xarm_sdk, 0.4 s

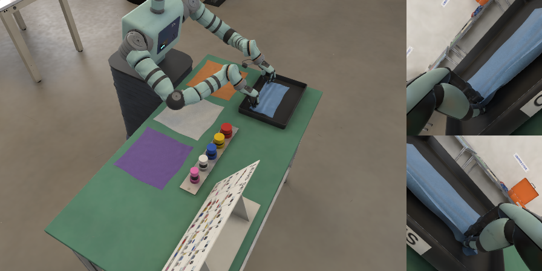R 628 -38 22, 20 1 -98, 98 2 20, 0, tips 13 33 105, 18 43 106, 4 42 106. L 625 159 21, 20 0 -98, -98 -3 -20, 0, tips 11 -30 105, 18 -41 105, 4 -43 105. Base. Camera 982 -1134 1103, -33 56 -76, 87 50 0
right.set_servo_cartesian([628.4, -38.4, 22.0, 168.2, -0.2, 91.3])
right.set_gripper_position(0)
right.move_thumb(12.6, 32.9, 105.2)
right.move_index(17.9, 43.3, 105.6)
right.move_middle(3.8, 41.5, 105.7)
left.set_servo_cartesian([625.1, 158.7, 21.3, -168.4, -0.1, -88.5])
left.set_gripper_position(0)
left.move_thumb(11.3, -30.1, 104.5)
left.move_index(17.6, -41.1, 105.1)
left.move_middle(3.5, -43.2, 105.1)
base.move(0.0, 0.0, 0.0)

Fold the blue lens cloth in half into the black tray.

right.set_servo_cartesian([628.5, -38.3, 21.9, 168.2, -0.2, 91.3])
right.set_gripper_position(102)
right.move_thumb(12.4, 28.3, 104.3)
right.move_index(17.9, 50.3, 105.6)
right.move_middle(3.8, 49.7, 105.2)
left.set_servo_cartesian([624.9, 158.7, 21.5, -168.4, -0.1, -88.5])
left.set_gripper_position(97)
left.move_thumb(12.3, -29.6, 104.5)
left.move_index(17.6, -51.3, 105.0)
left.move_middle(3.5, -49.8, 105.1)
base.move(0.0, 0.3, 0.0)
